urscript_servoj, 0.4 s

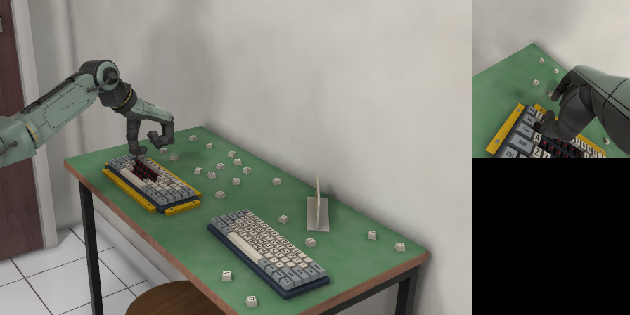R joints -53 -2 109 -13 -68 19, 396 379 37, 4 3 -100, 83 56 5, 12, tips 22 34 129, 23 78 131, 8 52 90, -13 49 80. Torso joints 673. Base. Camera 506 -1043 650, 6 91 -41, 100 -7 1
servoj([-0.9251, -0.0426, 1.9014, -0.2222, -1.1933, 0.3386])
rq_move(228)
set_thumb([0.022, 0.034, 0.129])
set_index([0.023, 0.078, 0.131])
set_middle([0.008, 0.052, 0.090])
set_ring([-0.013, 0.049, 0.080])
set_torso([0.673])
set_base([0.000, 0.000, 0.0000])

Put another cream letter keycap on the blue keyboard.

servoj([-0.7782, 0.1142, 1.7096, 0.0880, -1.1183, -0.1211])
rq_move(231)
set_thumb([0.022, 0.035, 0.129])
set_index([0.023, 0.077, 0.130])
set_middle([0.008, 0.052, 0.089])
set_ring([-0.013, 0.048, 0.080])
set_base([0.000, 0.000, -0.0002])
